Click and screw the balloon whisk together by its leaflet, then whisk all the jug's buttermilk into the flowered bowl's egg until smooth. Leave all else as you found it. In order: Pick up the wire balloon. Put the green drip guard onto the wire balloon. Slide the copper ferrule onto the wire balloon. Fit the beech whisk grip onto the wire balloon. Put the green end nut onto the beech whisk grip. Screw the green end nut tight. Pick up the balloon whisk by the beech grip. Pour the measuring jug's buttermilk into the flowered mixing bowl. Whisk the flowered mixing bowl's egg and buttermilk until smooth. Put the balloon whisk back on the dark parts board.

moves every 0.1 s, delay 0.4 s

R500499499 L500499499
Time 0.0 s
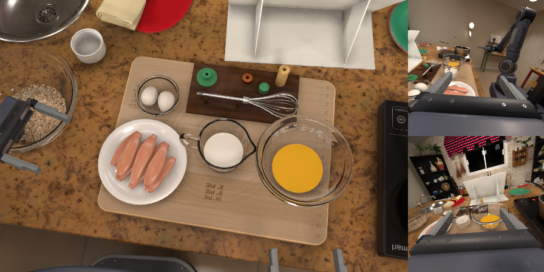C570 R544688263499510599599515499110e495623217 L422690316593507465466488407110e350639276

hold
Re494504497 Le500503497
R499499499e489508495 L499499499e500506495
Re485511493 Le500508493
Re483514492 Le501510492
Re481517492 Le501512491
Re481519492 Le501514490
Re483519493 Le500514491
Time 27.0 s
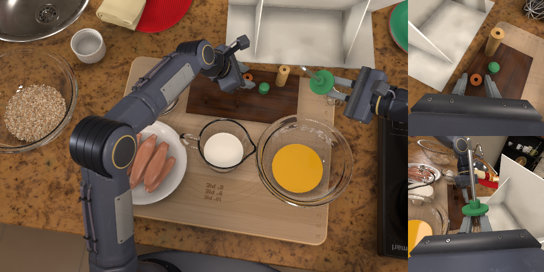C570 R565709356426544551537463585017e603661251 L528740378559579517528500404040e455664305

hold
hold
hold
L499490499
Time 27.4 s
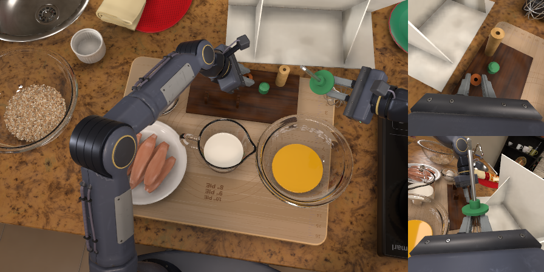C570 R565709356426544551537463585017e603661251 L528740378559579517528501404024e455664305

L499478499500501499500
L497466498501501497500
L494457497501501494500
L494453494502501490500
L496452490503502488500
L503456483503502487500
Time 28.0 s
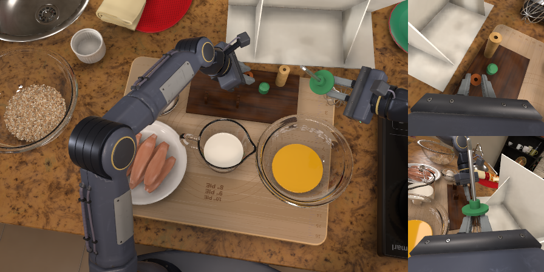C570 R565709356426543551537463585017e603661251 L528732377560578517527500404024e453662303

L510459476502502486500
L514459472503502485500
L514460471503503485500
L515461470503503485500
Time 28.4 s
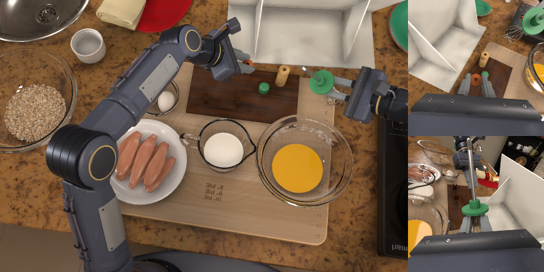C570 R565708356426543551537463585017e603661251 L526714374571568519525500403024e445656296

L515461470503502485500e481496487
L513465473503502486500e483498490
L511469477503502487500
L508477483502502491500
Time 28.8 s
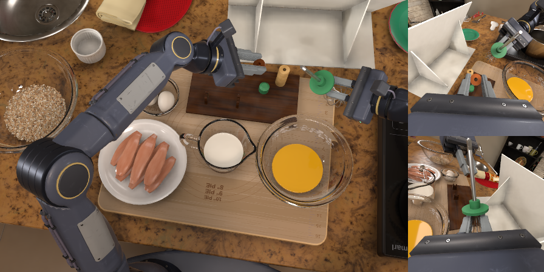C570 R565708356426543551537463585017e603661251 L533697363585550518522499402024e437652288

L505485488501501494500
L502492494
hold
hold
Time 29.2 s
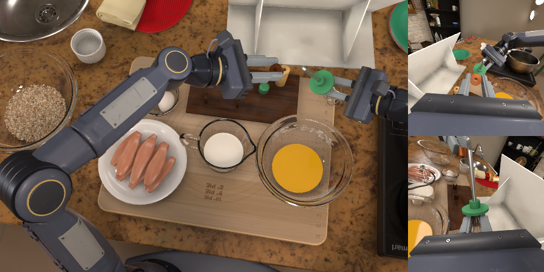C570 R565708356426544551537463585017e603661251 L539682351594531517519499402024e431650284

hold
hold
hold
hold
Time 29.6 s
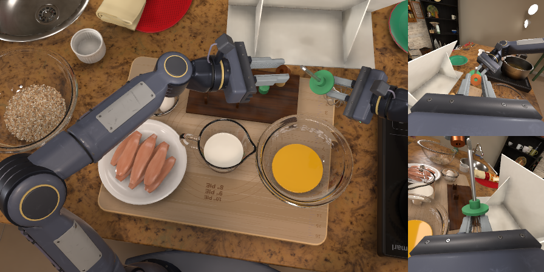C570 R565709356426544551537463585017e603661251 L539680350594528517518499402024e430650284

L505495500
L511491501
L515489502
L515489502500500500500
L512494501
L507501501
L503503500
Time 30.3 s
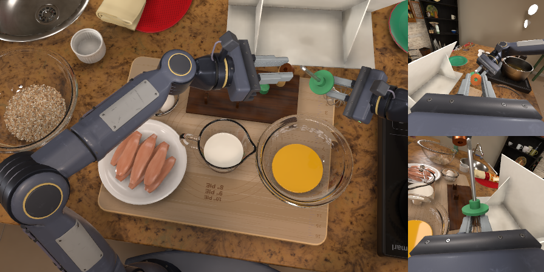C570 R565709356426544551537463585017e603661251 L543678350594528517518499402024e434650285

L502503500
hold
hold
hold
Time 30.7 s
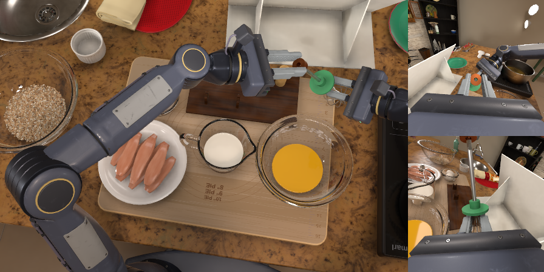C570 R565709356426544551537463585017e603661251 L548677351594528517518498402024e436651287

L499501498502499499500
L500502497504498497500
L501503498
L502504499
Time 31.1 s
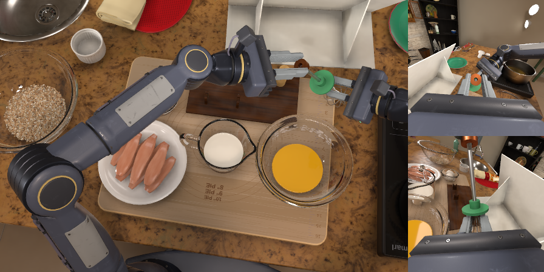C570 R565709356426543551537463585017e603661251 L548678352594528517518498402024e437651288

L503505500
L503506499
L502503499
hold
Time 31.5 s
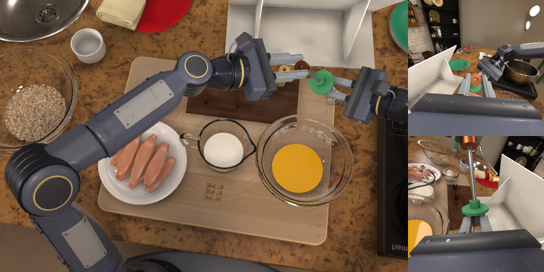C570 R565709356426544551537463585017e603661251 L549679351595525520520501402024e435652288

L499499499
hold
L500500499
L504506500498501502500
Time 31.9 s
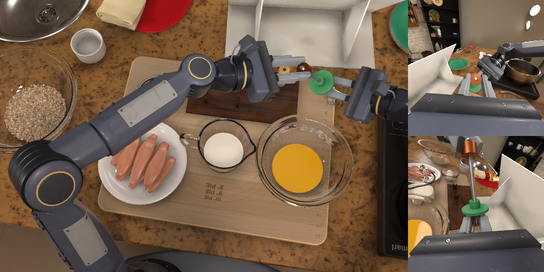C570 R565709356426543551537463585017e603661251 L551681352595525520520501402024e436653290

L510513502497502503500
L515520502
L517524502499500500500
L516523501
L514520501
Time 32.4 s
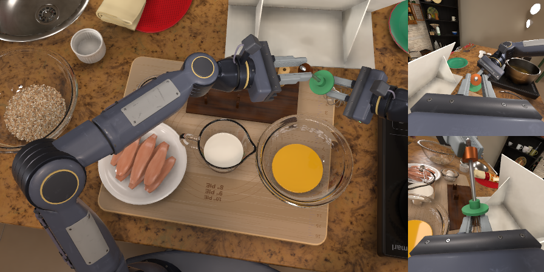C570 R565708356426544551537463585017e603661251 L553684352594528517518499402024e439653292

L510514500
L505508499500500500516
L502503499
hold
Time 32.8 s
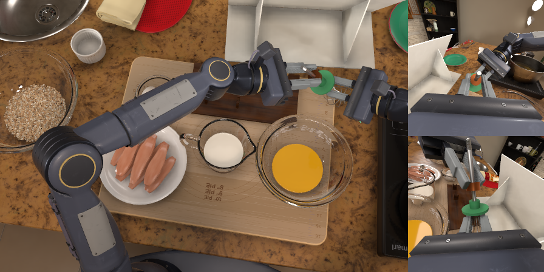C570 R565709356426543551537463585017e603661251 L561695353594529517518499402024e443658299

hold
hold
hold
hold
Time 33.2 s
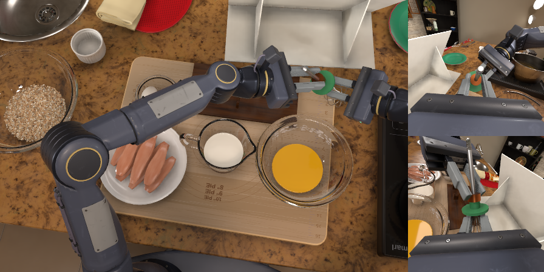C570 R565709356426544551537463585017e603661251 L562697354594529517518499402027e444659300

hold
L490502497
L482506496
L474510498500500502500
L472514502499500506500
L480514510498501511500
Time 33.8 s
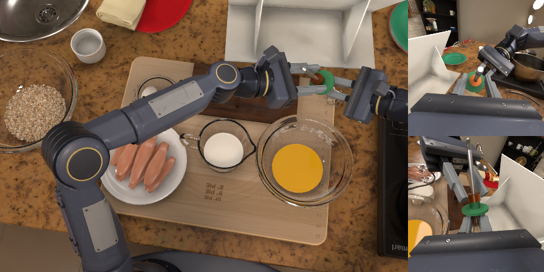C570 R565709356426544551537463585017e603661251 L561697353594529517518499402040e443660300

L492511517497501514500
L499509521497500516500
L499508522498499517500
L499507522498499517500
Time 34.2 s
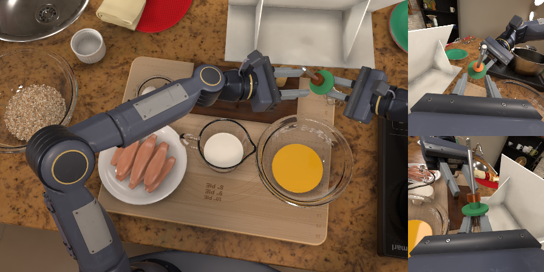C570 R565708356426544551537463585017e603661251 L551702354592535517518499402040e440657297

L499508522498500517500
L498510521498500516500
L498513521498499516500
L498521516498499513500
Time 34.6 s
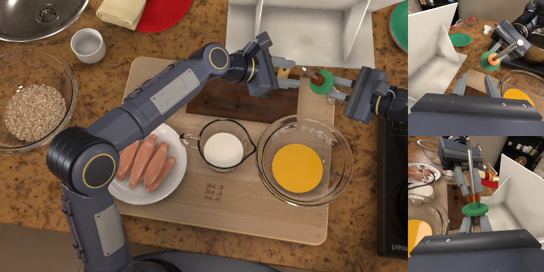C570 R565709356426544551537463585017e603661251 L551707365579559514519499402040e455657297

L499528511498500509500
L498526506
L498518502
L499508499501500500500
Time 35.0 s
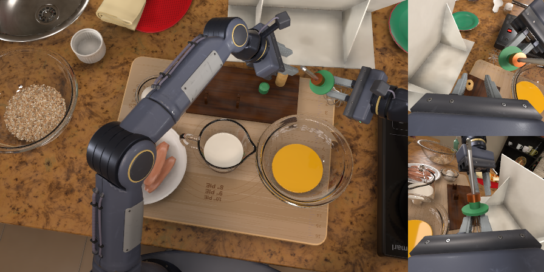C570 R565709356426544551537463585017e603661251 L550714374564576512519500402040e468663302

hold
L499499498
hold
hold
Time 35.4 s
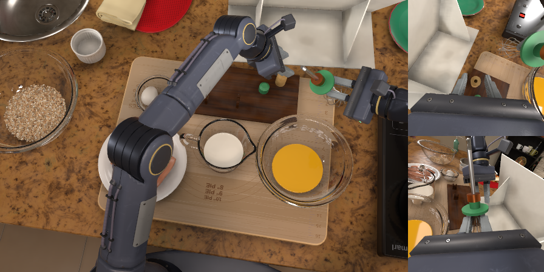C570 R565709356426544551537463585017e603661251 L550722376561579511519499402040e470666304

hold
L498506499
L498513499500499500500
L498517499
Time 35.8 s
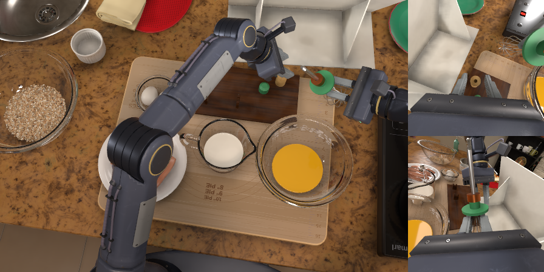C570 R565709356426544551537463585017e603661251 L550722375561579512519500402040e470666304

L498517499
L499514499
L499510498
L499505499
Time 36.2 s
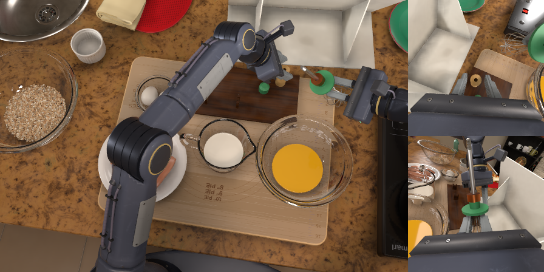C570 R565709356426544551537463585017e603661251 L550727375560579512520500402040e470667305

hold
hold
L499499499500500500460
hold
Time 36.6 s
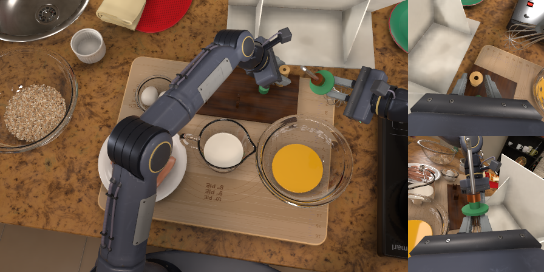C570 R565709356426544551537463585017e603661251 L550732375560579512519500402040e470668306

hold
hold
hold
hold
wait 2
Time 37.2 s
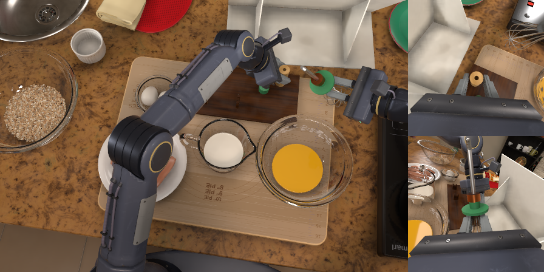C570 R565709356426544551537463585017e603661251 L550732375560579512519500402025e470668306

L498490499
L497479498500500499500
L493467497500499495500
L488461494501498490500
L485458488501497487500
L485458481501496486500
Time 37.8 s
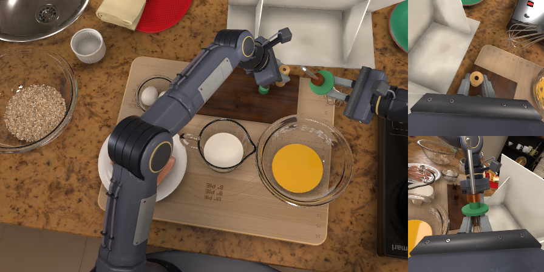C570 R565709356426544551537463585017e603661251 L550728375561579512520500402025e470666305

L486459477501496486500
L487461475501497487500
L487462474501497487500
L488462474501497487500
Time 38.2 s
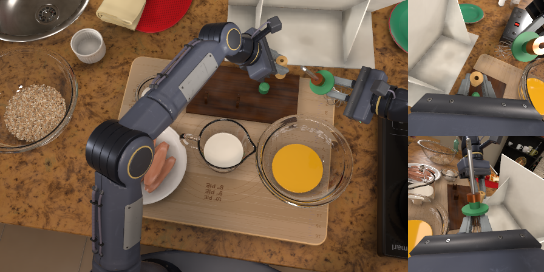C570 R565709356426544551537463585017e603661251 L544711370573566516524498403025e457657298

L487460473501497486500
L487461473501497487500
L488464475501497488500
L490469478501497489500
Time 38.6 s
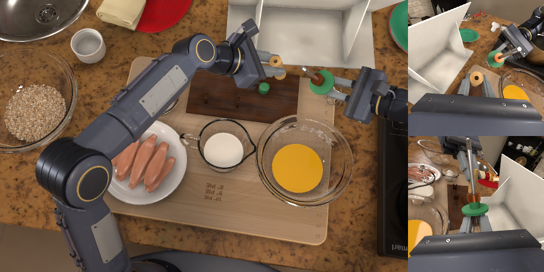C570 R565709356426544551537463585017e603661251 L539694360584550522528494404025e442649286

L493477484501498491500
L495486490501499495500
L498493495
L499497498500500499500
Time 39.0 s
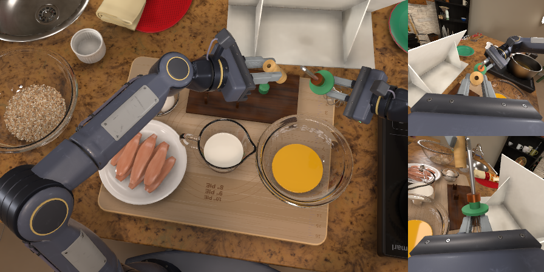C570 R565709356426544551537463585017e603661251 L535680350590536526531490406025e432645274

hold
hold
hold
hold
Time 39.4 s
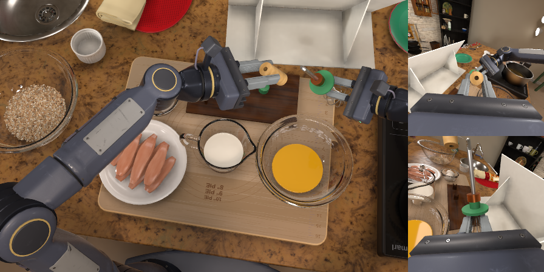C570 R565709356426544551537463585017e603661251 L533675347591530528532489406025e430645271

hold
L505494502
L512489505
L517487507
L517487507
L514491504
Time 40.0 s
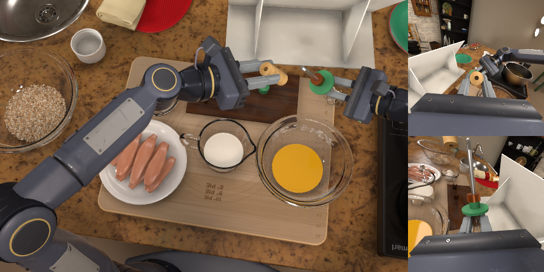C570 R565709356426544551537463585017e603661251 L534674347592529528532489406025e430645271

L510498502
L505502501
L503504500
hold
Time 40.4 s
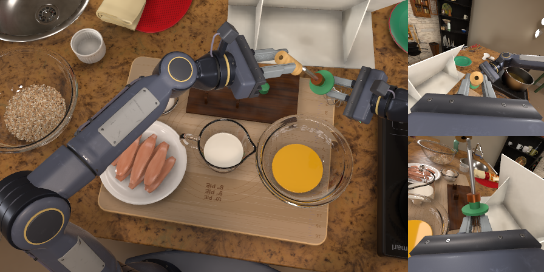C570 R565709356426544551537463585017e603661251 L542669350592529528532489406025e435645276

hold
hold
L499501497502499498500
L499503496504498497500
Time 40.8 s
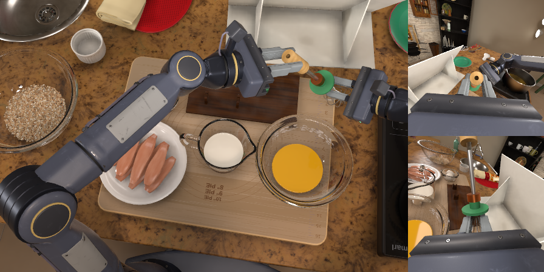C570 R565709356426544551537463585017e603661251 L544671351592529528532489406025e437646277

L500503497503498498500
L502504499
L503506500e500503508
L503506500
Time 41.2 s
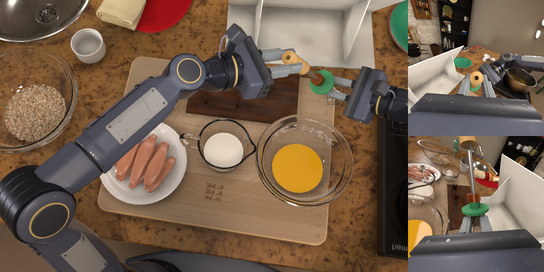C570 R565709356426544551537463585017e603661251 L544672350592526530533491406025e435646277

L502503499
hold
hold
hold
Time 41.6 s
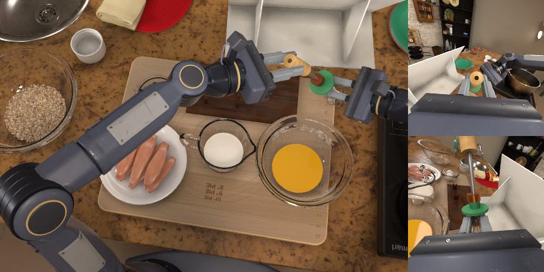C570 R565709356426544551537463585017e603661251 L545674351592525531534491406025e435647279

L503504501498502502500
L508510503496503503500
L513517503
L515520502499500500500
L514520501
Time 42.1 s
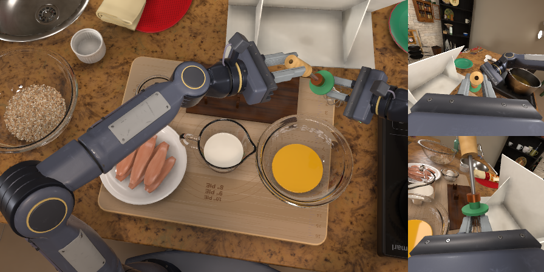C570 R565709356426544551537463585017e603661251 L546675350592526531534491406025e436647280

L511516500
L507511500
L504507499500500500515
L501502499
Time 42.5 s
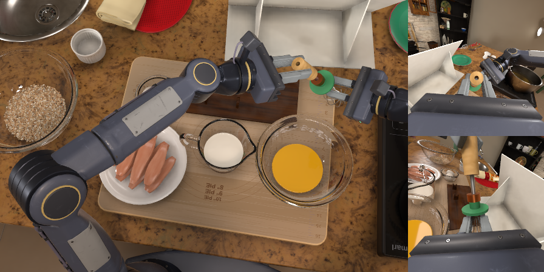C570 R565709356426543551537463585017e603661251 L552683352592529528532488406025e440650286

hold
hold
hold
hold
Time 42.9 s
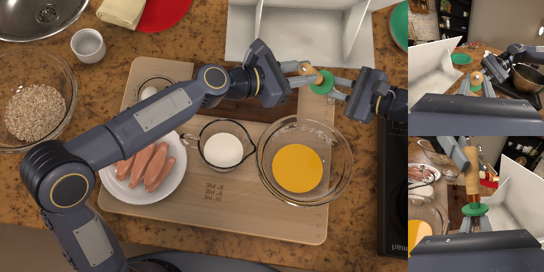C570 R565709356426544551537463585017e603661251 L555687353591529528532489406035e441651289

L490503496
L481508492
L472514493499500504500
L470519497497500508500
L476522505495500512500
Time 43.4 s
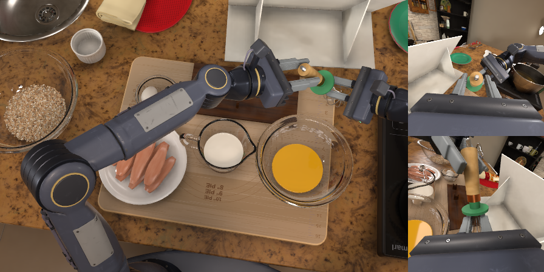C570 R565709356426544551537463585017e603661251 L555687352591529528532489406040e440651289

L485522512494499516500
L491521516494499517500
L491520516494499517500
L489520516494499518500
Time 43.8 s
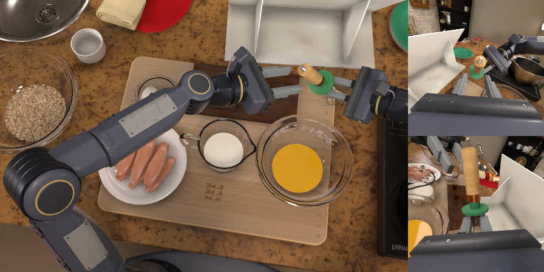C570 R565708356426544551537463585017e603661251 L543695351589537527533488406040e437649284

L489519516495498518500
L490520516494498517500
L490520516494499517500
L490519515494499517500
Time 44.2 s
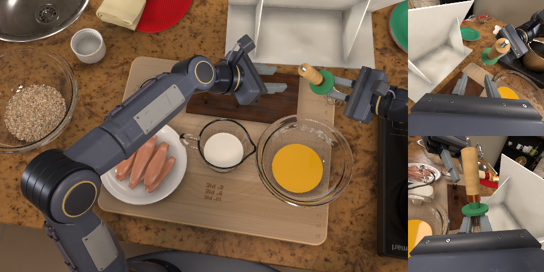C570 R565709356426544551537463585017e603661251 L539704358576561523537489408040e449648285

L492519513494499517500
L494519510494499517500
L497519508495499517500
L499519505495499517500
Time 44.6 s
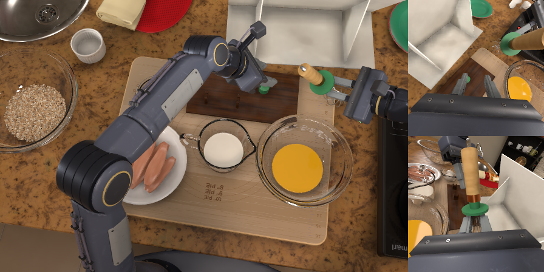C570 R565709356426544551537463585017e603661251 L535713366557580518542491410040e461653291

L502518502494499517500
L505517500494498517500
L507518498495498517500
L508516496495499515500
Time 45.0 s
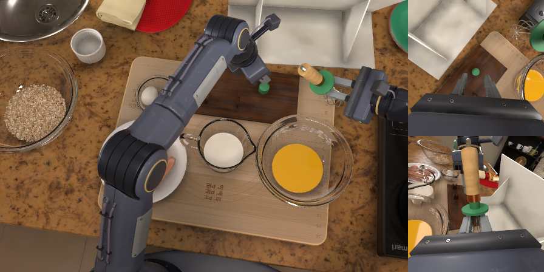C570 R565709356426544551537463585017e603661251 L533722370533594511545494411040e475661298

L506512496496500511500
L502506498498500506500
hold
hold
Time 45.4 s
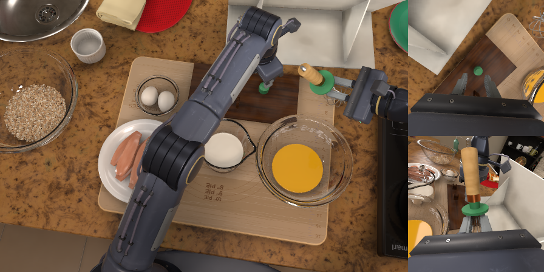C570 R565709356426544551537463585017e603661251 L536730370508600503548499413040e490677304

hold
L499500498
hold
hold
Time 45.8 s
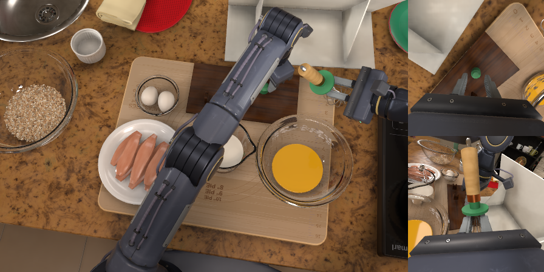C570 R565709356426544551537463585017e603661251 L538732370500600500549500413040e493683306

hold
hold
hold
hold
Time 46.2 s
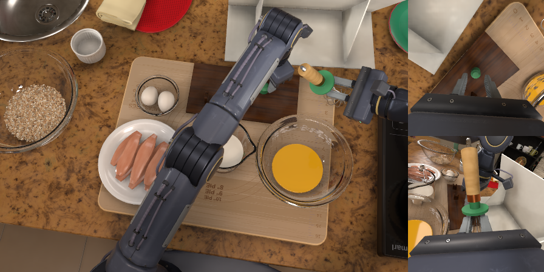C570 R565709356426544551537463585017e603661251 L538732370500600500549500413040e493682305

hold
L497506499
L496513499
L497516499
L498516499
L499513499
L499509499
L499505498
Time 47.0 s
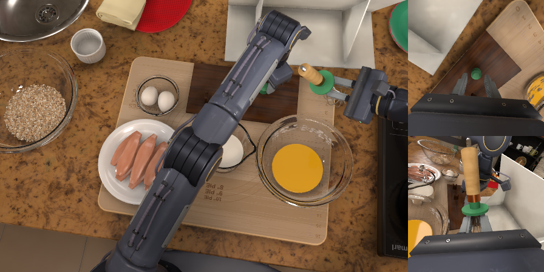C570 R565709356426544551537463585017e603661251 L537737370500600500549500413040e493681305

hold
hold
L498499499500500500460
hold
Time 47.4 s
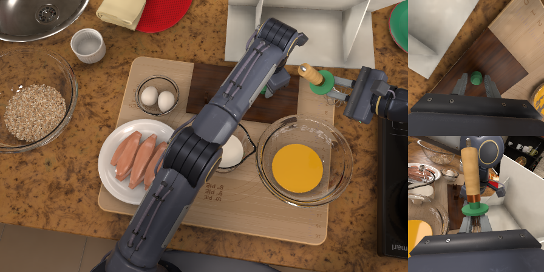C570 R565709356426544551537463585017e603661251 L537742370500600500549500413040e493681305

hold
hold
hold
hold
hold
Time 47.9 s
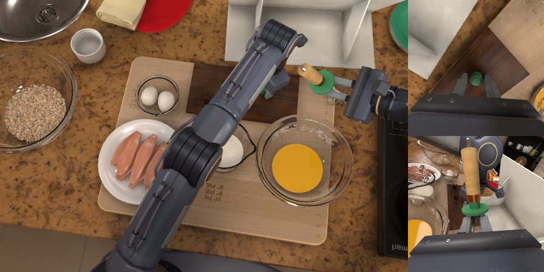C570 R565709356426544551537463585017e603661251 L537742370500600500549500413028e493681305

hold
L499488499
L497476498501500498500
L490466494502501494500
L484460490502502489500
L487456484503503486500
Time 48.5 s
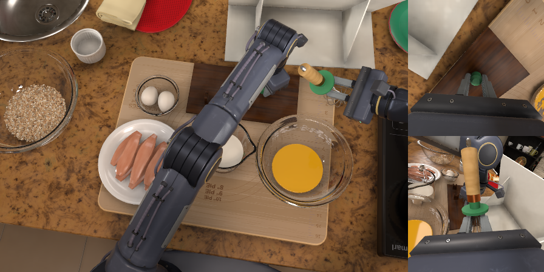C570 R565709356426544551537463585017e603661251 L537740370500600500549500413026e493681305

L495452480504504484500
L502452477504504485500
L505453476503504485500
L506452476503504484500
